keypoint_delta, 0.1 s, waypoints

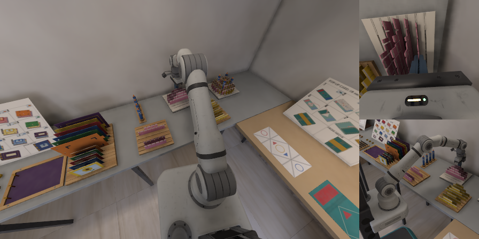R -25 602 759, 0 100 0, -46 0 89, 1. Camera 1482, 0 79 61, 100 0 0

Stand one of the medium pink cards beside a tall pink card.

R499501499507499493497499511
